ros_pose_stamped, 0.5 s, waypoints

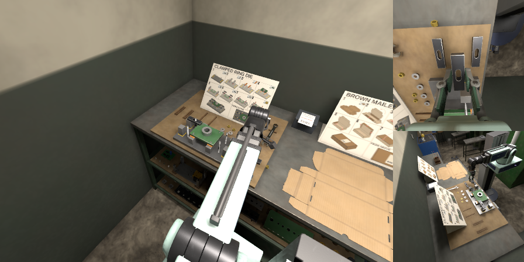R 118 -493 106, 0 0 -100, 1 100 0, 25. Base. Camera 1 102 792, 41 -59 -70, -83 -56 0
pose: {position: {x: 0.1183, y: -0.4931, z: 0.1059}, orientation: {x: 0.006, y: 1.000, z: -0.001, w: 0.001}}
gripper: {position: 0.0253}
base: {forward: 0.0000, left: 0.0000, turn_left: 0.000}

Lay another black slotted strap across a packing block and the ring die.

pose: {position: {x: 0.2714, y: -0.4869, z: 0.1550}, orientation: {x: 0.006, y: 1.000, z: 0.000, w: 0.002}}
gripper: {position: 0.0145}
